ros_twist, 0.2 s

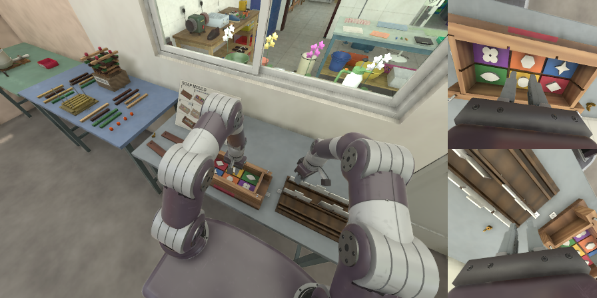R 504 -90 140, 0 1 -100, -82 57 0, 22. L 430 206 93, 0 1 -100, 0 100 1, 26. Base. Camera 10 36 836, 55 30 -78, 47 -88 0

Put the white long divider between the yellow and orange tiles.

right_twist: {linear: {x: 0.080, y: -0.201, z: -0.016}, angular: {x: 0.00, y: 0.00, z: 1.19}}
right_gripper: {position: 0.022}
left_twist: {linear: {x: -0.004, y: -0.059, z: -0.013}, angular: {x: 0.00, y: 0.00, z: 0.00}}
left_gripper: {position: 0.026}
cmd_vel: {linear: {x: 0.000, y: 0.000}, angular: {z: 0.00}}
